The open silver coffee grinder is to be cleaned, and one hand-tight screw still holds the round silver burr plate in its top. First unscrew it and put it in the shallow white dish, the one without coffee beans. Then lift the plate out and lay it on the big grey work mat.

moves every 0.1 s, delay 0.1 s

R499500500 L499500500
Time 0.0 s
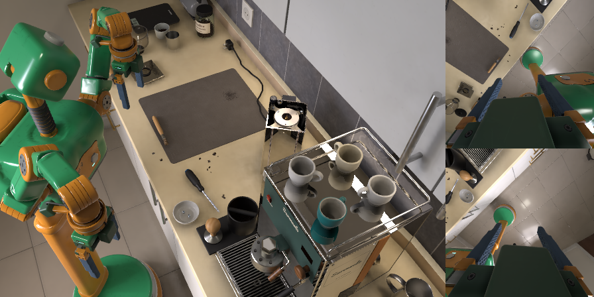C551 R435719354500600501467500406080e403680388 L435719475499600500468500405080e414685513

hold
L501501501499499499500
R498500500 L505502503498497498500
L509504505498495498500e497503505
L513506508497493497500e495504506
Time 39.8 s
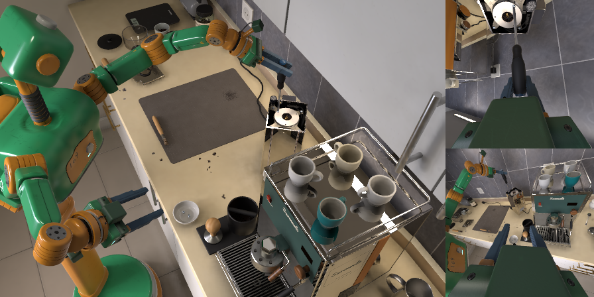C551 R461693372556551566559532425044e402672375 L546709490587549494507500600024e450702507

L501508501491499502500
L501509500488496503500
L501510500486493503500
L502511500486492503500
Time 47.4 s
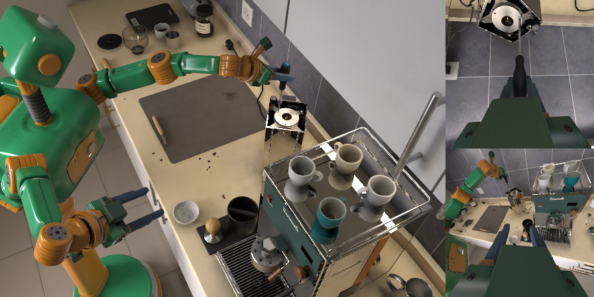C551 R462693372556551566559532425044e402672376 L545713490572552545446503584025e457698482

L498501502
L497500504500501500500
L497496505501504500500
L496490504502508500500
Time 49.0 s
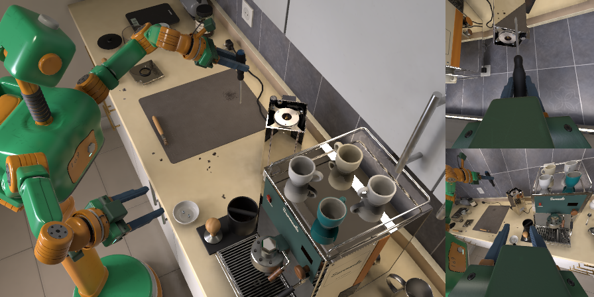C551 R462693372556551566559532426044e402672376 L511704489585550517480501598023e441701518

L462505495503502503500
L471508494507505504500
L480513492514512506500
L487517491520517508500
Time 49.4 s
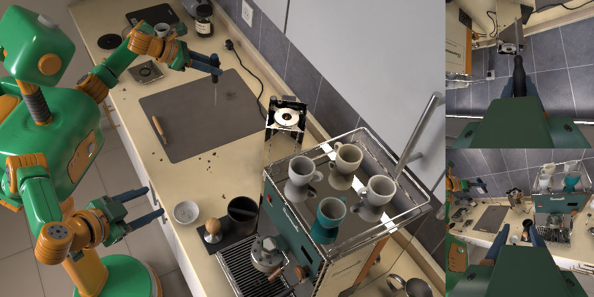C551 R462693372556551566559532426044e402672376 L495706487584552516484496599023e438701521

L496520492522519509500
L502521492522520510500
L503522492523521509500
L503521492523521508500e499503502
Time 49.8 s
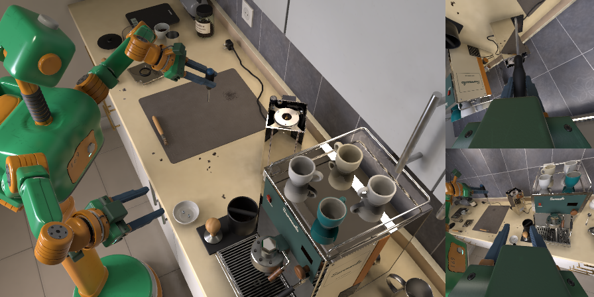C551 R462693372556551566559532425044e402672376 L493714483581558510514464592023e437703522

L502521492522522507500e498503502
L501521492521523507500
L500522492520523506500
L500522492520524506500
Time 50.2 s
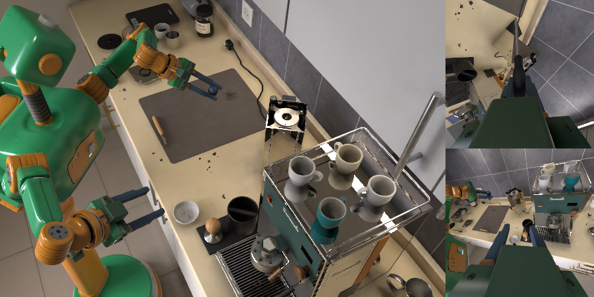C551 R462693372556551565559532425044e402672376 L494724480576564505546440566023e437705523

L499522493521524506500
L498523493521524506500
L497523493520524505500
L497522493519525505500
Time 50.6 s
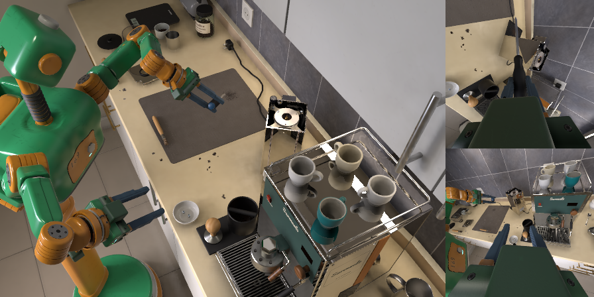C551 R462693372556551565559532425044e402672376 L495734477571570499568431524023e436708524

L496522493518526504500
L495522493517527503500
L493523494517527503500
L492523494517527503500
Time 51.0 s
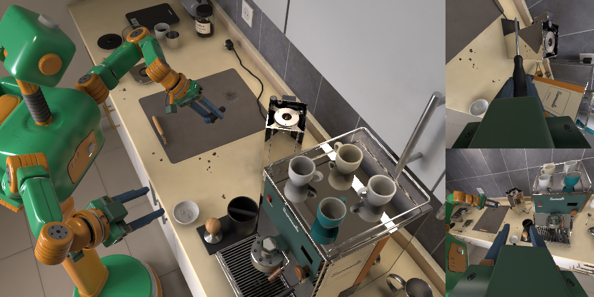C551 R462693372556551566559532425044e402672376 L494745474565576492573435477023e435711525

L492522494517527503500
L491522494517527503500
L490522494516527501500
L490522494515528500500
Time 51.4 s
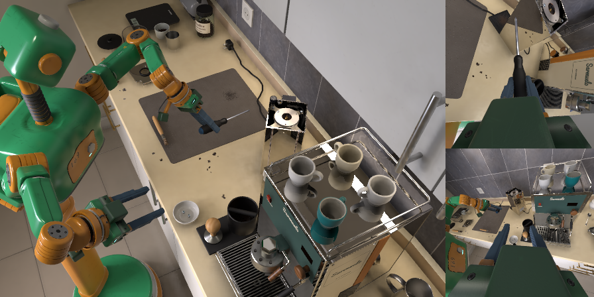C551 R462693372556551565559532425044e402672376 L491755471557581487557449435023e435713525

L489521495514529500500
L488521495513529500500
L487521495513530500500
L486521496513529500500
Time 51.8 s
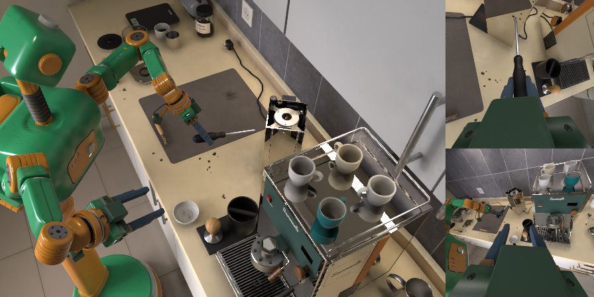C551 R462693372556551566559532425044e402672376 L486765469550584480522466409023e433715526

L485520496512529499500
L485519495511530497500
L484519496510531497500
L484517496508529497500
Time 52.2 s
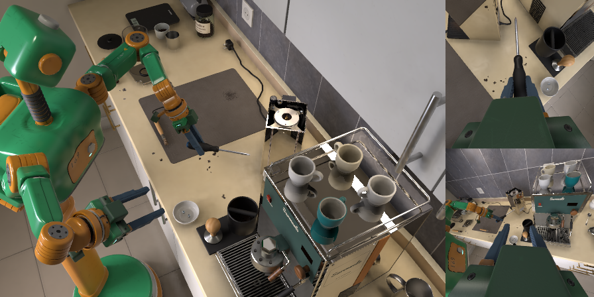C551 R462693372556551566559532425044e402672376 L480774467542587475478483404023e431716527

L490510498505518498500
L496503499
hold
hold
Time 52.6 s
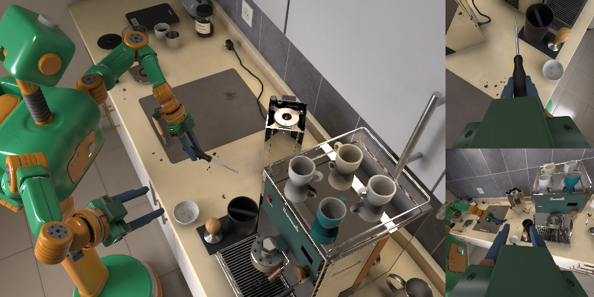C551 R462693372556551565559531425044e402672376 L476779466537588470452491413023e430717528

hold
L498499500
L495504500502507499500
L490514498505519497500
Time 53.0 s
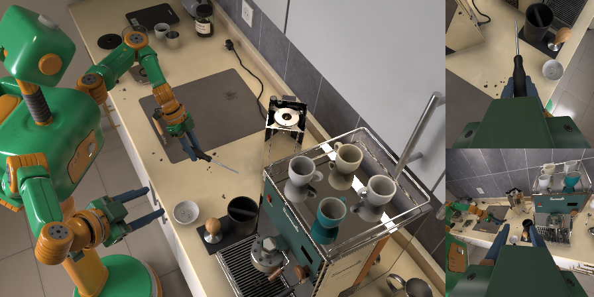C551 R462693372556551566559532425044e402672376 L476779466537588470451491413023e430717528

L488522497507523497500
L490526498506519498500
L493530499503511499500
L495532499501504499500
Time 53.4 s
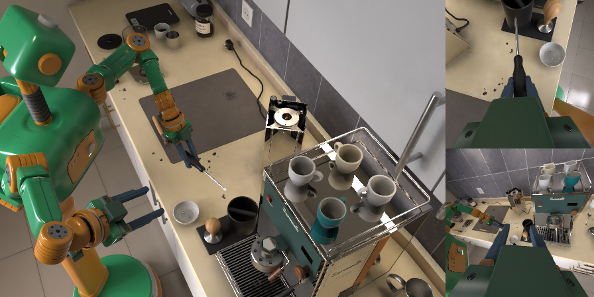C551 R462693372556551565559531425044e402672376 L472789465531589467428499430023e430718528

L497534499
L498536500
L498531500
L498522500
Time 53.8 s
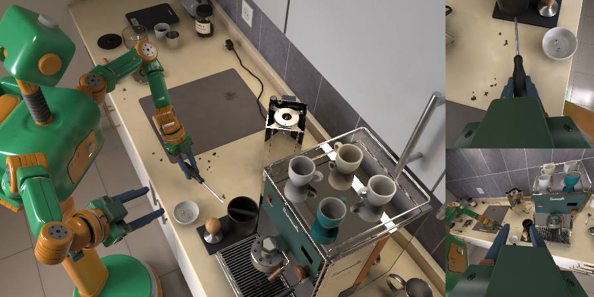C551 R462693372556551565559531425044e402672376 L471805465531589467427500432023e435722525

L499512500
L499504500
hold
hold
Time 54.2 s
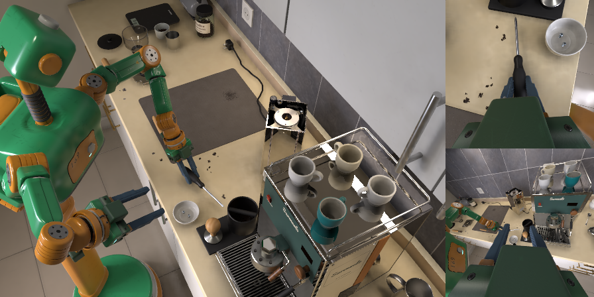C551 R462693372556551565559532425044e402672376 L471809465531589467427500432023e437725523

hold
hold
L500500501
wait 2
L499499500
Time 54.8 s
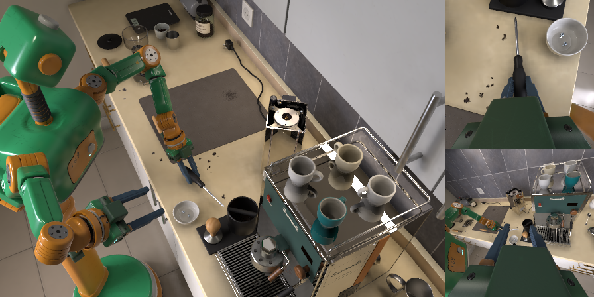C551 R462693372556551566559532425044e402672376 L472809465531589467427500432023e437725523

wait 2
L499502499
L499504499
L499505500
L499505500
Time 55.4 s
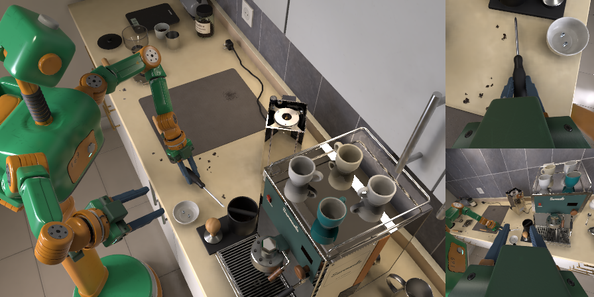C551 R462693372556551566559532425044e402672376 L472810465531589467427500432023e438725522

L498505500
L498505500
L499500500
hold
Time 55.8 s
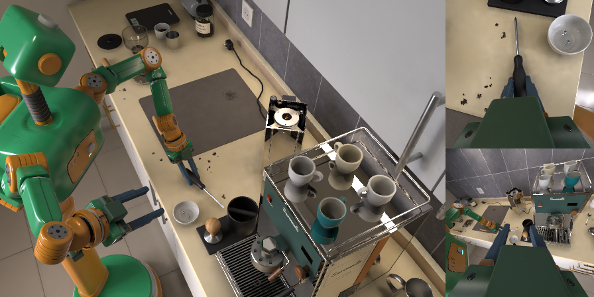C551 R462693372556551566559531425044e402671376 L472812465531589466427500432023e438726522

hold
hold
hold
hold
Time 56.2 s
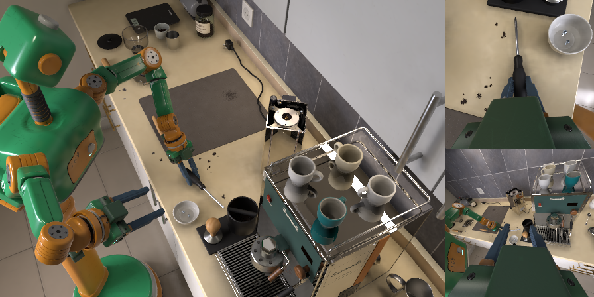C551 R462693372556551566559532425044e402672376 L472812465530589467427500432023e438726522

L499500500500500500519
L499499500
hold
hold
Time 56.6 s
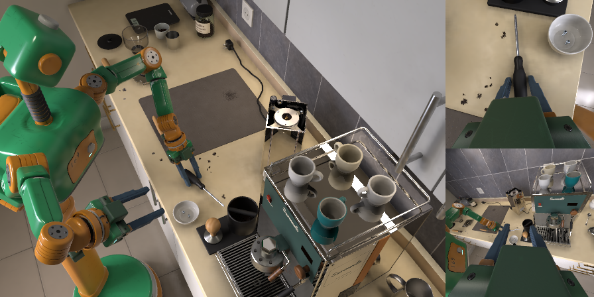C551 R462693372556551566559532425044e402672376 L472812465530589467427499432042e438726522

hold
hold
L498499500
L498493500
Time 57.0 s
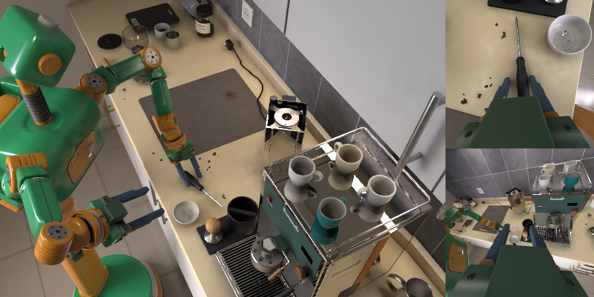C551 R462693372556551566559532425044e402672376 L472812465531589467427500432042e438726522

L499485500
L499476500
L499472500
L498481499
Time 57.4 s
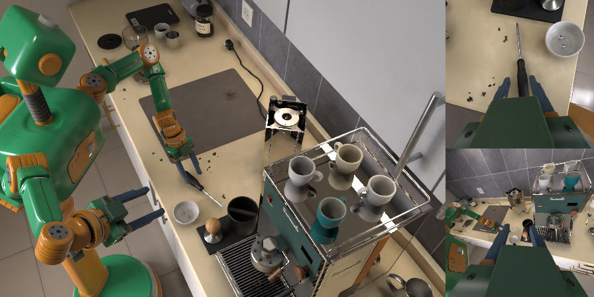C551 R462693372556551566559532425044e402672376 L472805466531589467427500432042e436723524

L498494499500501500500
hold
hold
L499500500
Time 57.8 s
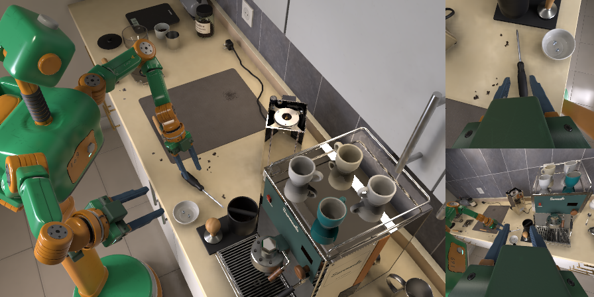C551 R462693372556551566559532425044e402672376 L472801465530589467427500432042e434722525

hold
L499493500
L499482500
L498468500
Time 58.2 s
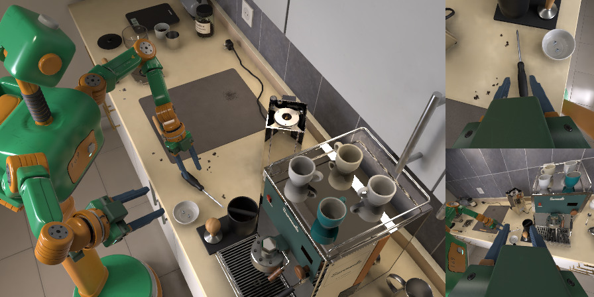C551 R462693372556551566559532425044e402672376 L472800466530589467427500432042e434721526

L498453499
L500446500
L504445501
L512453504500496499460
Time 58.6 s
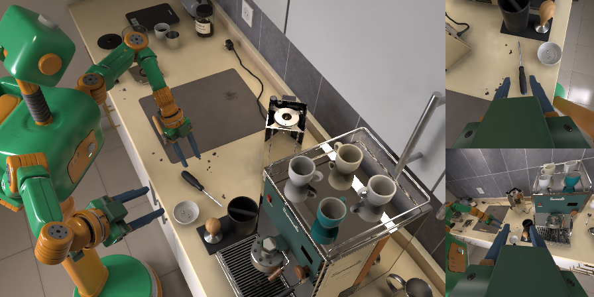C551 R462693372556551566559532426044e402672376 L472781466531589467427500432042e428717529

L522466508501489496460
L534475512502483493463
L544479517502479491500
L549478520501476490500
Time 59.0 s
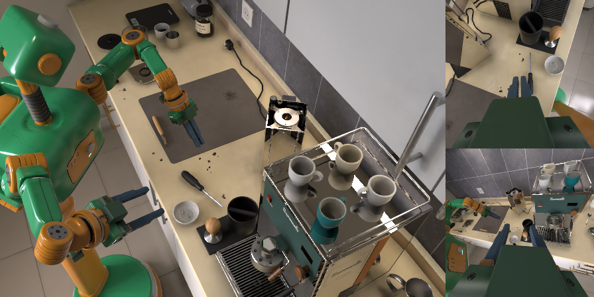C551 R462693372556551566559532425044e402672376 L482765469539588474437505422000e430715528

L549475521499473489500
L546472521497472488500
L545470522496471488500e517492486
L543469523494469487500e518490484
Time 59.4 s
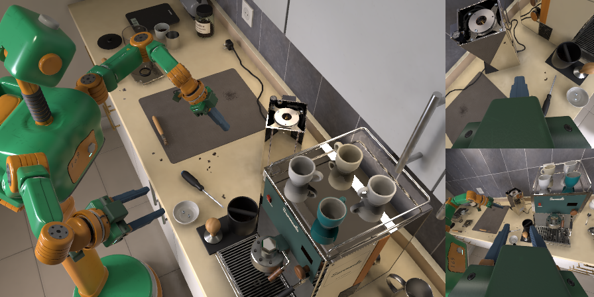C551 R462693372556551565559531425044e402672376 L503755478558581492472511405000e438714523

L539468522492467486500
L540474519493473488500
L547483514496484492500
L549493509498493496500
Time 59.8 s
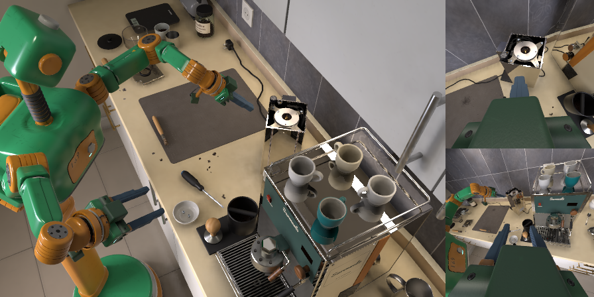C551 R462693372556551565559531425044e402672376 L522743487570571513516502401000e445710516

L546501505
L534508503
L515511502
L502509501
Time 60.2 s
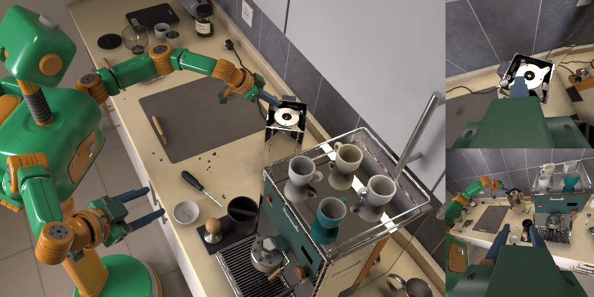C551 R462693372556551565559532425044e402672376 L541743489570569516522500403000e454710503

hold
hold
hold
hold
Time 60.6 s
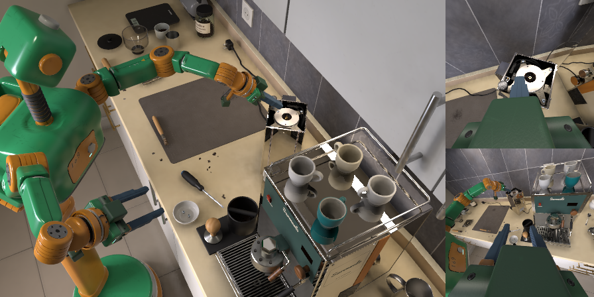C551 R462693372556551565559531425044e402671376 L542746490571568516522500403000e454711503

hold
hold
L497500499
hold
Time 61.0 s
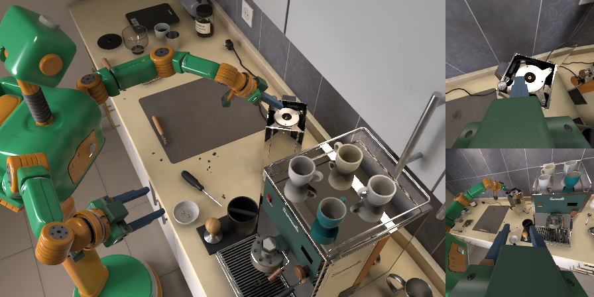C551 R462693372556551566559532425044e402672376 L543746490571568516522500403000e454711503

hold
hold
hold
hold
L498502500
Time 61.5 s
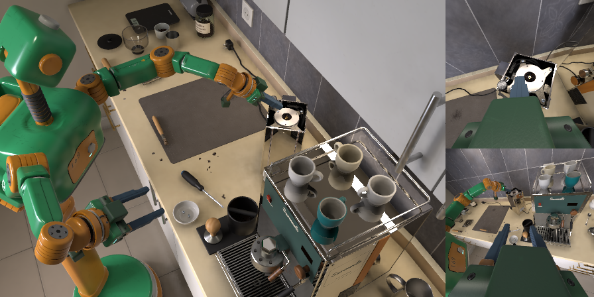C551 R462693372556551566559532425044e402672376 L542746490571568516522500403000e454711503

L498504500
L498505500
L498504500
L498503500
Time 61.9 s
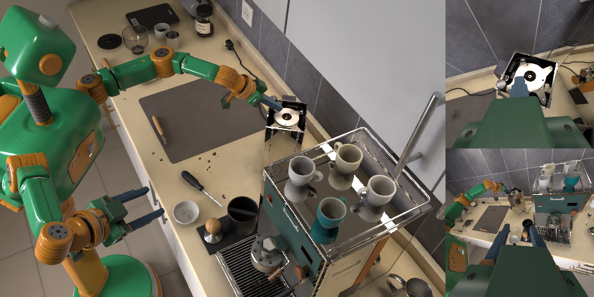C551 R462693372556551566559532425044e402672376 L542748490571568516522500402000e454712504

L498503500
L498503500
L498503500
L498499500
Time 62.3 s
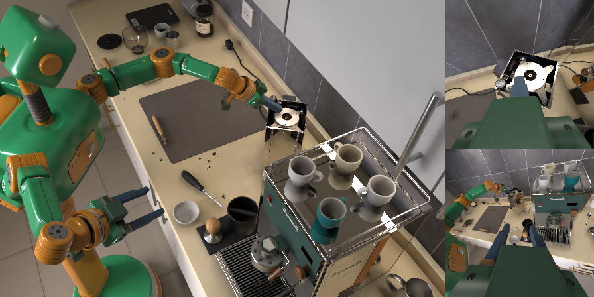C551 R462693372556551566559532425044e402672376 L542749490571568516522500402000e454712504

hold
hold
hold
hold
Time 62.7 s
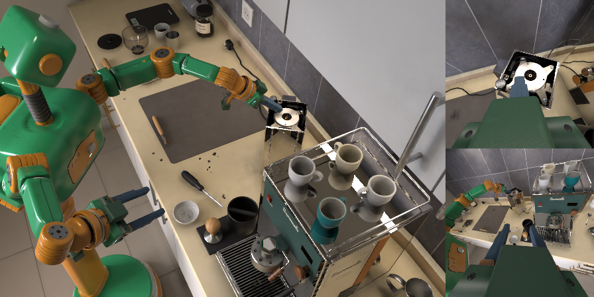C551 R462693372556551566559532425044e402672376 L542749490571568516522500402000e454712504

hold
hold
L502499499
L505500497
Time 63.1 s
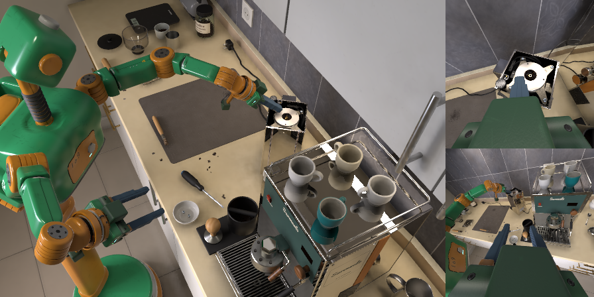C551 R462693372556551565559531425044e402672376 L542749490571568516522500402000e454712504

L503501497
L499502498
L495501498
L492500498
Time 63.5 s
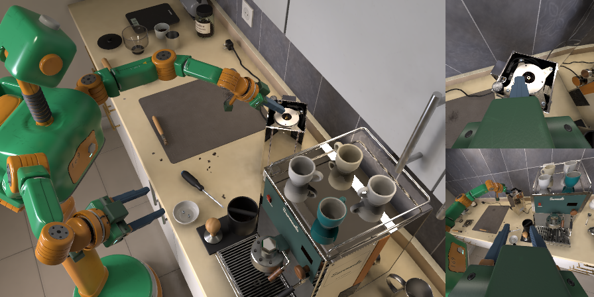C551 R462693372556551566559532425044e402672376 L544750489571568516522500402000e455712502

hold
hold
hold
hold
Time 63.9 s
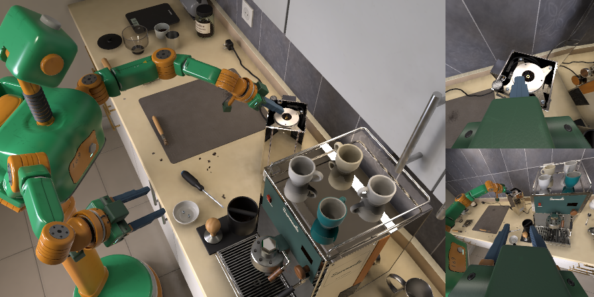C551 R462693372556551565559532425044e402671376 L543750488572568516522500402000e454712503

L494500508
L493500515
L494500514
L498499505
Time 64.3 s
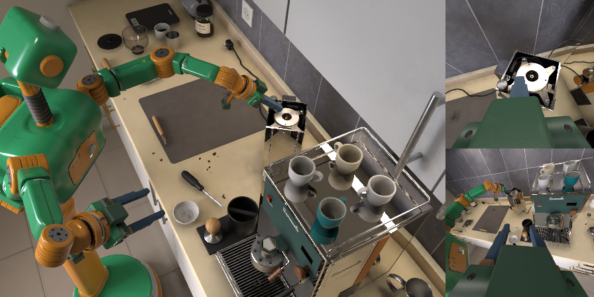C551 R462693371556551566559532426044e402671376 L542749492572568516522500402000e453713505

L502499494
L503500485
L500501487
L496501495
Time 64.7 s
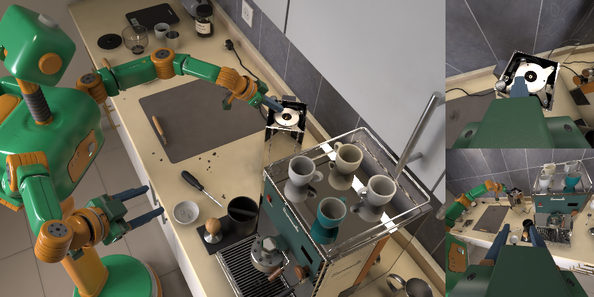C551 R462693372556551565559531425044e402672376 L543749489571568516522500402000e454712502

L493500508
L492500516
L494499515
L496499510
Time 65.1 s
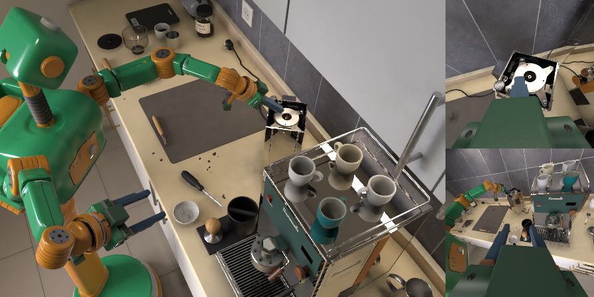C551 R463693370556551566559532426044e401671376 L543750491572568516522500402000e453713505

L499499498
L503500486
L502502485
L498502493
